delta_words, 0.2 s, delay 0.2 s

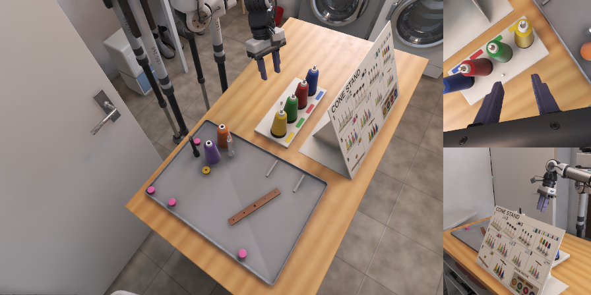R 93 610 622, 18 95 -28, -85 1 -53, 41. Base. Camera 820, -9 86 50, 99 11 0

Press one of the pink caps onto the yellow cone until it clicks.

R left 93 down 13 near 45 tipaway 6 cw 11 tipleft 3 close 4 B500500500
